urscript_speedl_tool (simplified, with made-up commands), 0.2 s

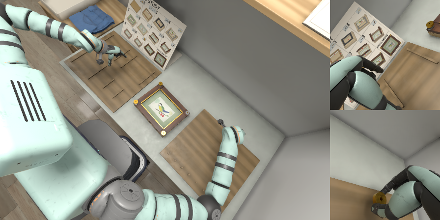R 418 779 159, 0 100 0, 97 0 24, 11, tips 13 22 104, 13 54 105, 6 38 52. L -197 711 546, 0 100 0, -80 0 -60, 60, tips 13 10 103, 13 -89 104, 5 -36 62. Base. Camera 871, 8 93 35, 100 -8 0

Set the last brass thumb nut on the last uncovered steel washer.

right: speedl(in_tool([0.164, -0.154, 0.000, -0.04, -0.02, -0.02]), a=5)
right: rq_move(255)
right: set_thumb([0.000, 0.000, 0.000])
right: set_index([0.000, 0.000, 0.000])
right: set_middle([0.000, 0.000, 0.000])
left: speedl(in_tool([0.000, 0.000, 0.000, 0.00, 0.00, 0.00]), a=5)
left: rq_move(64)
left: set_thumb([0.000, 0.000, 0.000])
left: set_index([0.000, 0.000, 0.000])
left: set_middle([0.000, 0.000, 0.000])
set_base([0.000, 0.000, 0.00])
